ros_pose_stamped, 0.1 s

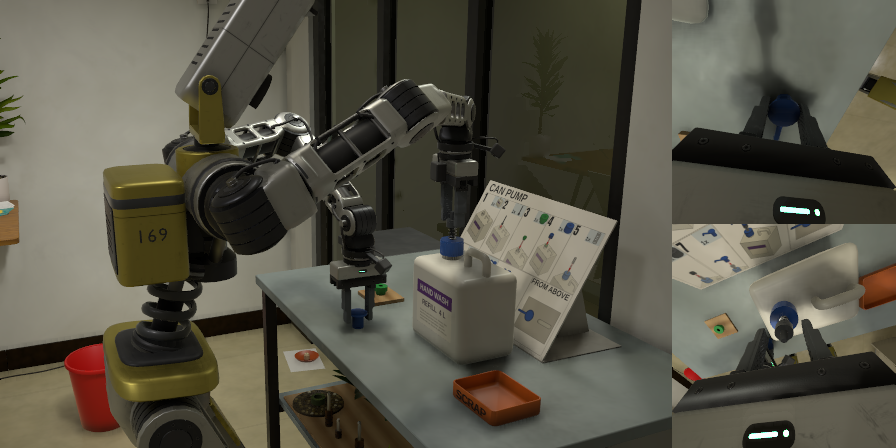R 528 24 253, 0 0 -100, -10 -99 0, 48. L 374 139 27, 0 0 -100, -100 0 0, 39. Base. Camera -209 -1184 612, 36 90 -26, 93 -38 -1
right_pose: {position: {x: 0.5284, y: 0.0237, z: 0.2532}, orientation: {x: 0.999, y: -0.052, z: 0.000, w: 0.001}}
right_gripper: {position: 0.0483}
left_pose: {position: {x: 0.3741, y: 0.1393, z: 0.0268}, orientation: {x: -0.707, y: 0.708, z: 0.001, w: 0.000}}
left_gripper: {position: 0.0386}
base: {forward: 0.0000, left: 0.0000, turn_left: 0.000}

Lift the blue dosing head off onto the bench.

right_pose: {position: {x: 0.5285, y: 0.0237, z: 0.2504}, orientation: {x: 0.999, y: -0.052, z: 0.001, w: 0.001}}
left_pose: {position: {x: 0.3738, y: 0.1391, z: 0.0270}, orientation: {x: -0.706, y: 0.708, z: 0.001, w: 0.000}}
left_gripper: {position: 0.0286}
